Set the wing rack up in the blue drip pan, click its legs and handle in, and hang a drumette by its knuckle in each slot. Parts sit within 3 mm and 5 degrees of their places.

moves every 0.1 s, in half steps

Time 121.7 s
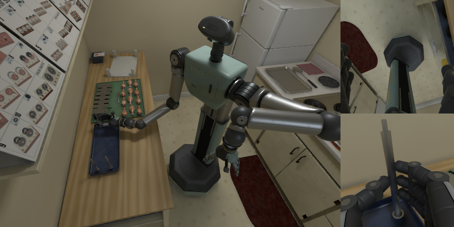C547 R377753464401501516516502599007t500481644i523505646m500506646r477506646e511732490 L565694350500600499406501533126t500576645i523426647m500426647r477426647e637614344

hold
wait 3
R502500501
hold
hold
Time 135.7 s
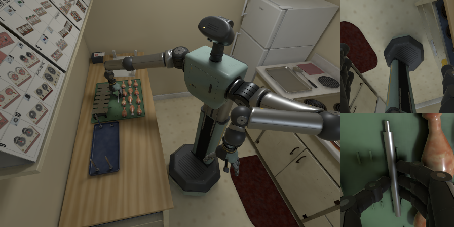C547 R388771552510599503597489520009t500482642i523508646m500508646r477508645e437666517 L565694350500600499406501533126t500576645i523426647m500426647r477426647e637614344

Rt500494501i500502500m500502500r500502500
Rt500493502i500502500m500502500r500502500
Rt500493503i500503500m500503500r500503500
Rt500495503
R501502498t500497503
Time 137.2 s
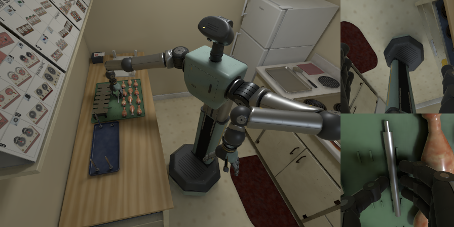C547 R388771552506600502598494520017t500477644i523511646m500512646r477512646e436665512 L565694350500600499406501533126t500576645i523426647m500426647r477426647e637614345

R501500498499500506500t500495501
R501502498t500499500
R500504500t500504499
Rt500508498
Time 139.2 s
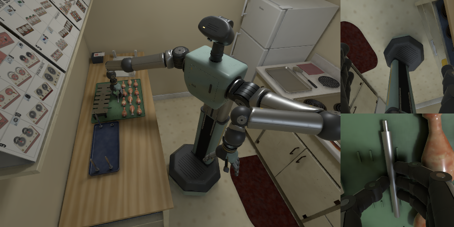C547 R388771552504600502598496520006t500481643i523504643m500505643r477505643e436664511 L565694350500600499406501533126t500576645i523426647m500426647r477426647e637614344

Ri500496498m500496498r500496498
Rt500504499r500495498
R497502498
hold
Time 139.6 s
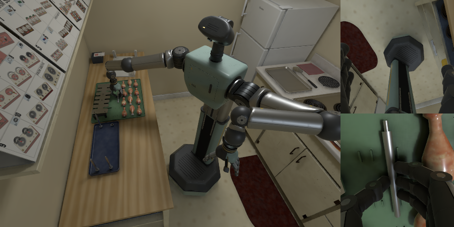C547 R388771552504600502598496520006t500481644i523505643m500505643r477505643e436664511 L565694350500600499406501533126t500576645i523426647m500426647r477426647e637614344

hold
Ri500491495m500491495r500491495
Ri500488494m500488494r500488494
Ri500489494m500489494r500489494
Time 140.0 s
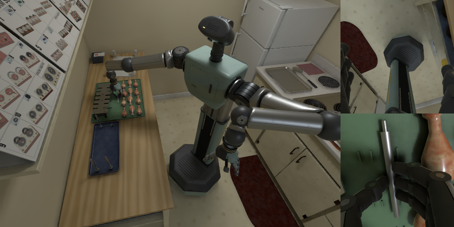C547 R388770552504600502598496520005t500479644i523501641m500501641r477502641e436664511 L565694350500600499406500533126t500576645i523426647m500426647r477426647e637614344

R497504498t500506498i500492496m500492496r500492496
Rt500509497i500495498m500495498r500495498
Ri500496498
hold
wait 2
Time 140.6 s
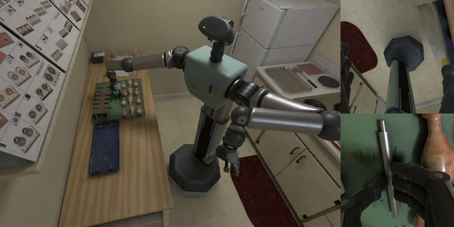C547 R388770552504600502598496520005t500478645i523500640m500500640r477500640e436664511 L565694350500600499406500533126t500576645i523426647m500426647r477426647e637614344

R493506496500500496500t500502499i500511506m500511506r500510506
R490506497501500491500t500505499i500509506m500509506r500509506
R492508498501500491500i500507504m500507504r500507504
R494506499501500494500m500501501
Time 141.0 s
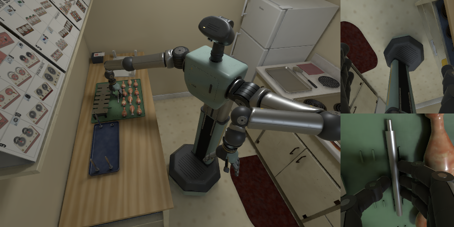C547 R387771551509600502597491520011t500482643i523510646m500510646r477511646e437666516 L565694350500600499406500533126t500576645i523426647m500426647r477426647e637614344

R500504500t500501500
R503504499501500498500
hold
hold
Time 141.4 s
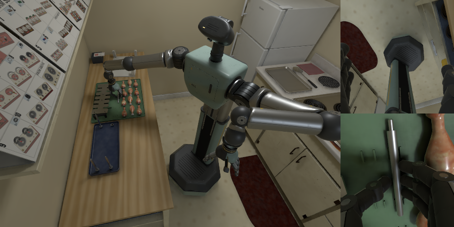C547 R387771551510599503597489520011t500482643i523511646m500511646r477511646e437666517 L565694350500600499406501533126t500576645i523426647m500426647r477426647e637614344

hold
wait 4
Rt500497500i500503500m500503500r500503500
Rt500496500
Rt500495500
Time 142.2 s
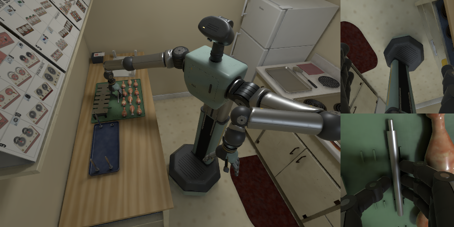C547 R387771551510599503597489520013t500482642i523513646m500513646r477513646e437666517 L565694350500600499406501533126t500576645i523426647m500426647r477426647e637614344

Rt500493501i500501500r500501500
Rt500492503i500499500m500499500r500499500
Rt500493503
Rt500495503
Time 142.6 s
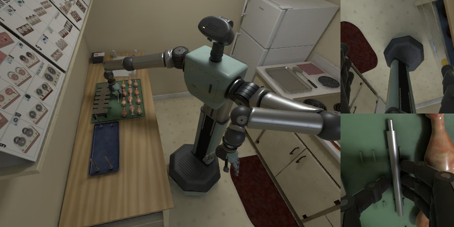C547 R387771551510599503597489520015t500481642i523513646m500513646r477513646e437666517 L565694350500600499406501533126t500576645i523426647m500426647r477426647e637614344

Rt500496503
Rt500497502
Rt500497502
hold
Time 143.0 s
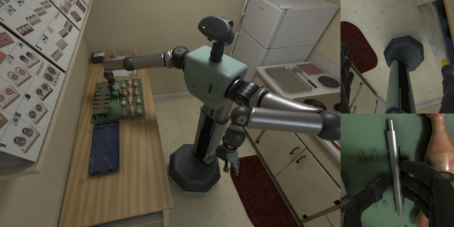C547 R387771551510599503597489520013t500482643i523513646m500513646r477513646e437666517 L565694350500600499406501533126t500576645i523426647m500426647r477426647e637614344

hold
R504504500t500495503
R504504500499500502500t500494503
R506502501498500503500t500493503
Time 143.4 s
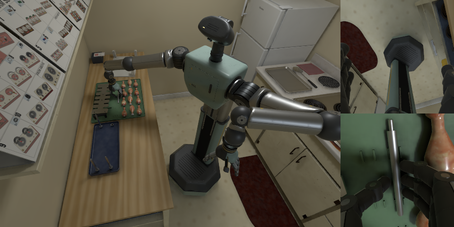C547 R387771551509600503597491520014t500481643i523513646m500513646r477513646e437666517 L565694350500600499406501533126t500576645i523426647m500426647r477426647e637614344

R507500500499500506500t500492502
R507498500499500509500
R503500499499500506500t500493500
R500502500t500497499
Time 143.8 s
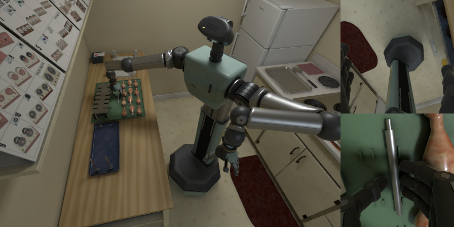C547 R387770551504600502598495520018t500477644i523513646m500513646r477513646e436664511 L565694350500600499406501533126t500576645i523426647m500426647r477426647e637614344

R502504501499500502500t500500498
Rt500504498
R502502501t500507499
Rt500510499
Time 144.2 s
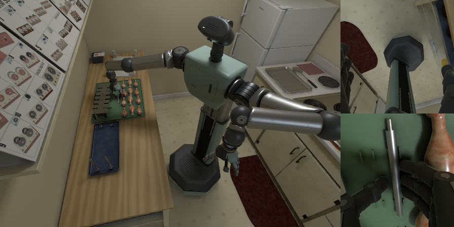C547 R387771551504600501598496520015t500481642i523513646m500513646r477513646e436665511 L565694350500600499406501533126t500576645i523426647m500426647r477426647e637614345

Rt500505500
Rt500499501i500488495m500487495r500487495
hold
Rt500496501i500488495m500489495r500488494
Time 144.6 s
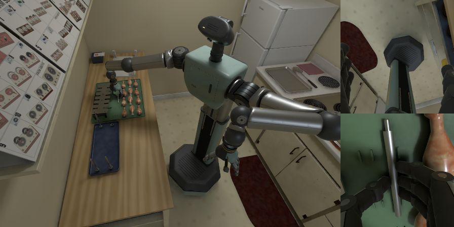C547 R388771552504600501598496520007t500482643i523506643m500506644r477506644e436665511 L565694350500600499406501533126t500576645i523426647m500426647r477426647e637614344

Rt500495501i500488494r500488494
Rt500496501i500488493r500488493
Ri500488493m500495497r500488493
Rt500502500i500489494m500494497r500489494
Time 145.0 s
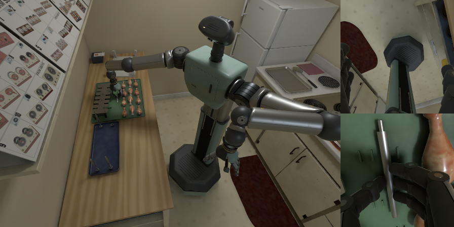C547 R388771552504600501598496520007t500476644i523498639m500501641r477499639e436665511 L565694350500600499406500533126t500576645i523426647m500426647r477426647e637614344

Rt500507499m500494497r500491496
Rt500511498i500493497m500493496r500492497
hold
hold
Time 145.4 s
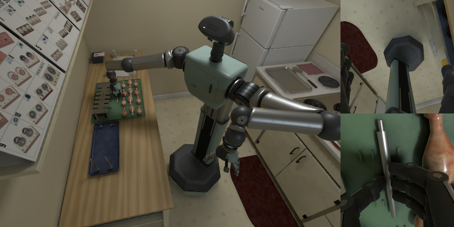C547 R387770552504600501598496520005t500476645i523498639m500498639r477498640e436664511 L565694350500600499406500533126t500576645i523426647m500426647r477426647e637614344

Rt500509497i500502502r500502501
Rt500513495i500504502r500503501
R498506499502500497500t500502499i500511506m500512507r500510506
R497506498502500492500t500505499i500507505m500509506r500506505
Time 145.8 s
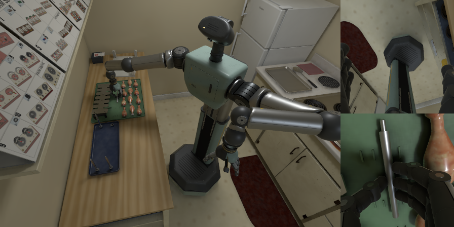C547 R387771551505600502598495520008t500478644i523504643m500504643r477504643e436665512 L565694350500600499406501533126t500576645i523426647m500426647r477426647e637614344

R497506498501500491500t500506499i500502503m500505504r500502503
R498504499501500491500t500504500i500500501m500498500r500497499
Rt500503500i500498499m500499500r500492496
R506504501500500496500t500503500r500492496
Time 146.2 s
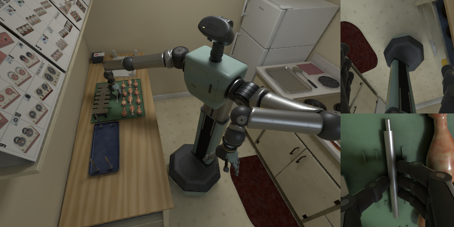C547 R386771551509600503597490520009t500481643i523507645m500507645r477505645e437666517 L565694350500600499406501533126t500576645i523426647m500426647r477426647e637614345

Ri500497499
Rr500493497
hold
hold
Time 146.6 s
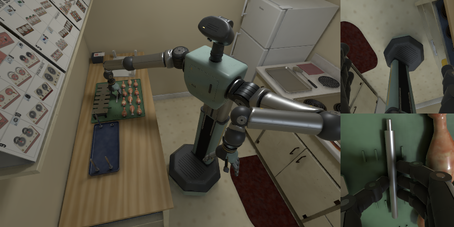C547 R386771551510599503597490520009t500480643i523507646m500507645r477504644e438666518 L565694350500600499406501533126t500576645i523426647m500426647r477426647e637614344

R506500501t500504500i500495498m500499500r500492496
R506494501r500491496
R506480501m500497499r500492496
R504464500t500506498
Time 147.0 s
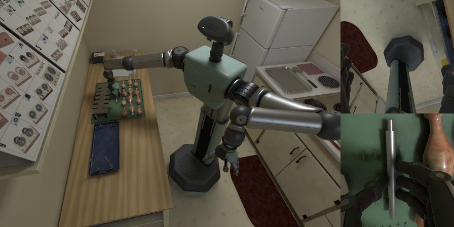C547 R386768552511599503597489520009t500479645i523506645m500505645r477502643e437665517 L565693350500600499406501533126t500576645i523426647m500426647r477426647e637614344

R505446499t500507498
R506436497t500508498i500495499
R505448499
R504466500
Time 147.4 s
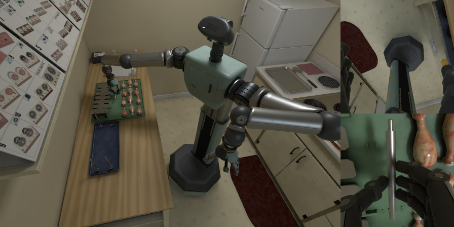C547 R387757551511599503597489520009t500479645i523506646m500505645r477502643e435657511 L565694350500600499406501533126t500576645i523426647m500426647r477426647e637614345

R502484501
Ri500494498m500498500r500493497
hold
hold
hold
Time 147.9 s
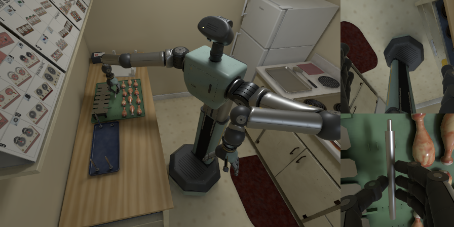C547 R387756551511599503597489520008t500478645i523505646m500504645r477502644e435656511 L565693350500600499406501533126t500576645i523426647m500426647r477426647e637614345

hold
R504498500
R504498500
hold
hold
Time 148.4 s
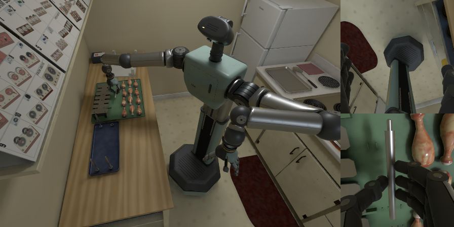C547 R387756551511599503597489520008t500478645i523505646m500504645r477502644e435656511 L565694350500600499406501533126t500576645i523426647m500426647r477426647e637614345

R508498482500498500500
R512500463t500509497i500495497m500500501r500493496
R517504443499496502500
R522506430
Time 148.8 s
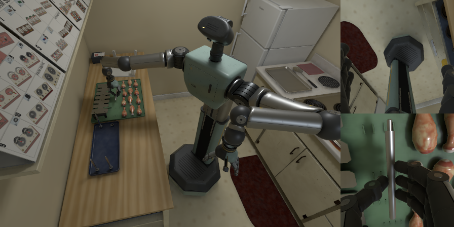C547 R389757542510599503597489522009t500478645i523505646m500505646r477501643e435656502 L565694350500600499406501533126t500576645i523426647m500426647r477426647e637614345

R524506422502496501500
R522506421502494501500
R522506421500494500500
R524506422
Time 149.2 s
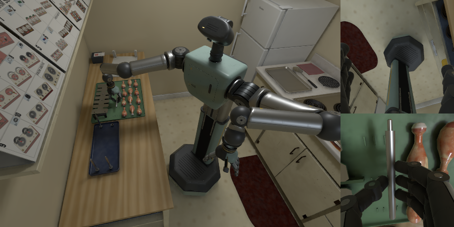C547 R393759525510599504596490526009t500478645i523505646m500505646r477501643e437656483 L565694350500600499406501533126t500576645i523426647m500426647r477426647e637614345

R524508422498496499500
R521510427500496500500
R515516446500496500500
R508520470
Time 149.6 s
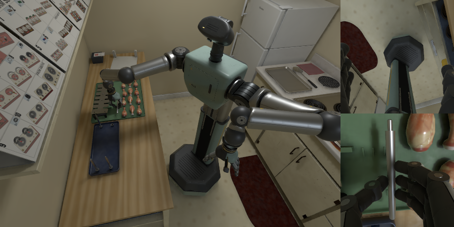C547 R397762511509599504595490528009t500478645i523505646m500505646r477501643e442656470 L565694350500600499406501533126t500576645i523426647m500426647r477426647e637614345

R504516489
hold
hold
hold
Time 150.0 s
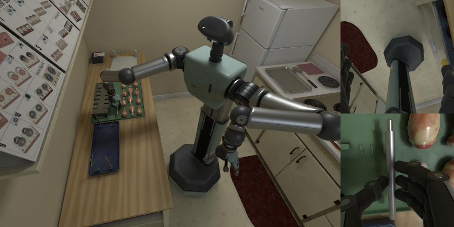C547 R397764510510599503595490528009t500478645i523505646m500505646r477501643e442657470 L565694350500600499406501533126t500576645i523426647m500426647r477426647e637614345

hold
hold
R501498503
hold
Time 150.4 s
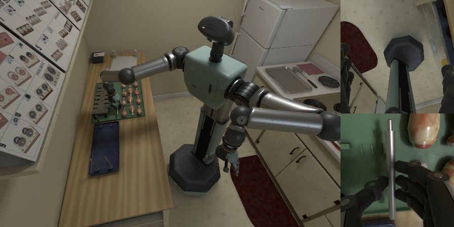C547 R397764510510599503595490528009t500478645i523505646m500505646r477501643e442657470 L565694350500600499406501533126t500576645i523426647m500426647r477426647e637614345

hold
hold
R501508503
R501518503
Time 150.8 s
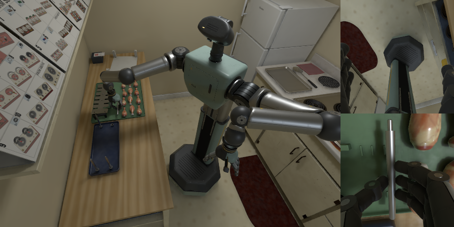C547 R397765510510599503595490528009t500478645i523505646m500505646r477501643e442658470 L565694350500600499406501533126t500576645i523426647m500426647r477426647e637614345

R501526503
R499526502
R501520503
R502510501i500496498m500499499r500493497
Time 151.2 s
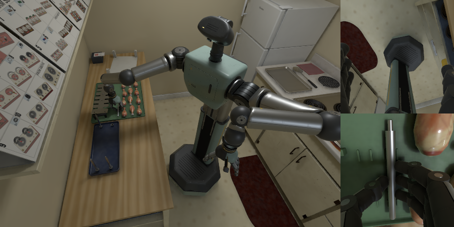C547 R396770510510599503595490528008t500479645i523505646m500505646r477501643e441661472 L565694350500600499406501533126t500576645i523426647m500426647r477426647e637614345

R503504502
hold
R503504502500498500500
hold
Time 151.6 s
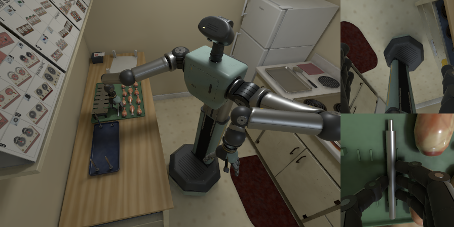C547 R396770511509600503595491529008t500479645i523506646m500505646r477501644e442662472 L565694350500600499406501533126t500576645i523426647m500426647r477426647e637614345

hold
Rt500498500i500504501m500504501r500506503
Rt500496500i500504500m500504500
Rt500495500r500507503
